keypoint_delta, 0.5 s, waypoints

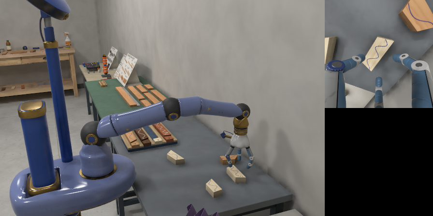R 332 731 1343, 0 100 -1, 95 0 30, 73, tips 0 -44 147, 38 22 147, -39 22 147. Base. Camera 807, -1 32 95, 100 3 0

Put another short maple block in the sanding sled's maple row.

R495546501504500506497500497t500499500i500500500m499501501 B500500500
